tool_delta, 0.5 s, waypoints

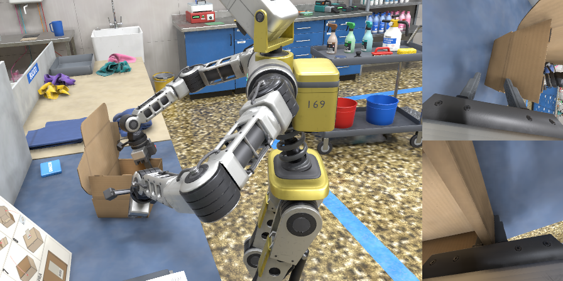R -247 684 1197, 29 96 -4, 7 2 100, 9. L -254 609 895, -40 70 59, 4 -63 78, 52. Base. Camera 703, -2 42 91, 100 5 0

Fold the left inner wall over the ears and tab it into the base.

R500501506499497499498 L497519516505475501505
